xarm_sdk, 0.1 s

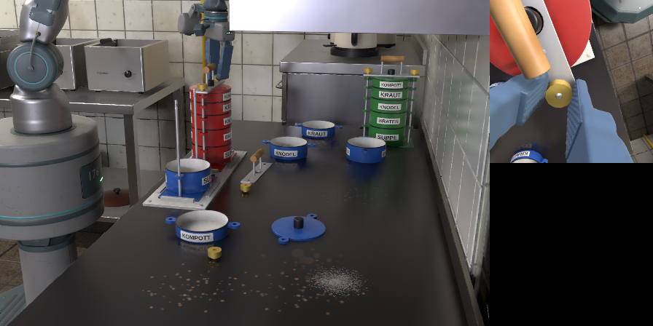R 484 133 238, -5 5 -100, -72 69 7, 24. Base. Camera 770 -1426 505, -12 94 -32, 99 13 0
arm.set_servo_cartesian([484.4, 133.0, 237.8, 175.9, -0.3, -133.7])
arm.set_gripper_position(231)
base.move(0.0, 0.0, 0.0)

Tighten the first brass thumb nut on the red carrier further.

arm.set_servo_cartesian([482.5, 132.3, 238.6, 175.9, -0.3, -122.2])
arm.set_gripper_position(310)
base.move(0.1, 0.3, 0.0)
